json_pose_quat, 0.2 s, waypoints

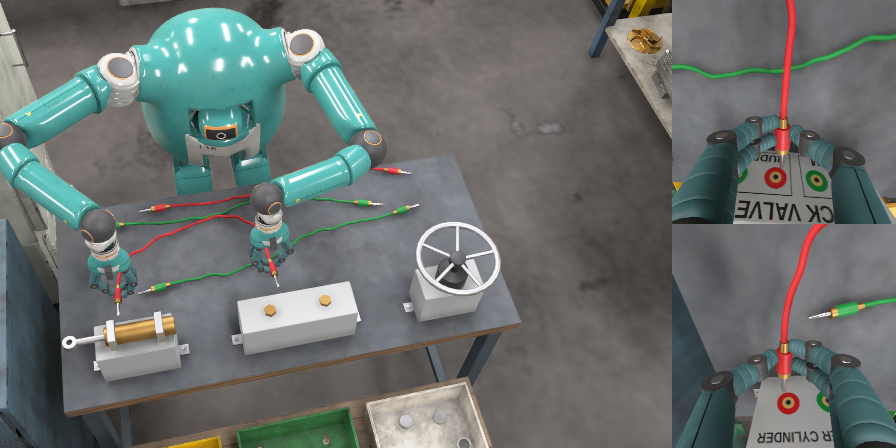R 518 -315 81, 11 -2 -99, 3 100 -1, 9, tips 0 -14 144, 12 11 146, -12 13 146. L 522 52 83, 11 1 -99, -6 100 1, 9, tips 0 13 145, 12 -12 146, -12 -14 146. Base. Camera 1458 -121 1681, -53 18 -83, 24 97 6
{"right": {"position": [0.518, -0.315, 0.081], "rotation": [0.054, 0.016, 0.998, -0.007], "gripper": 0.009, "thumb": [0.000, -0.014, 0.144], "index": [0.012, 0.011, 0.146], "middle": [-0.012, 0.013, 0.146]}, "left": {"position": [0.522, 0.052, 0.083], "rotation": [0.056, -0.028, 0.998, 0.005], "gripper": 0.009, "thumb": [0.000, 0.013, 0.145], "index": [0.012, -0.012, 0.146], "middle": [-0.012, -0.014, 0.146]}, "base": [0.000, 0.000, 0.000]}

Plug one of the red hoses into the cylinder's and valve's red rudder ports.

{"right": {"position": [0.520, -0.316, 0.072], "rotation": [0.054, -0.004, 0.999, -0.006], "gripper": 0.000, "thumb": [0.000, 0.017, 0.126], "index": [0.012, -0.013, 0.133], "middle": [-0.012, -0.013, 0.134]}, "left": {"position": [0.525, 0.050, 0.071], "rotation": [0.057, 0.004, 0.998, 0.003], "gripper": 0.000, "thumb": [0.000, -0.018, 0.126], "index": [0.012, 0.013, 0.134], "middle": [-0.012, 0.012, 0.134]}}
